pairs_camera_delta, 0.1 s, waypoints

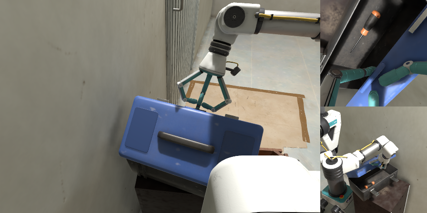R 112 31 646, -28 91 31, -26 24 -94, 10, tips 0 2 199, 14 8 146, -14 8 146. Camera 722, -3 -70 -71

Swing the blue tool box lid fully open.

position x=-24 y=+15 z=-65 rotation rx=-0.6 ry=+3.3 rz=-3.5 grip=+1 thumb thumb_x=+0 thumb_y=+2 thumb_z=+0 index index_x=+0 index_y=+0 index_z=+0 middle middle_x=+0 middle_y=+0 middle_z=+0
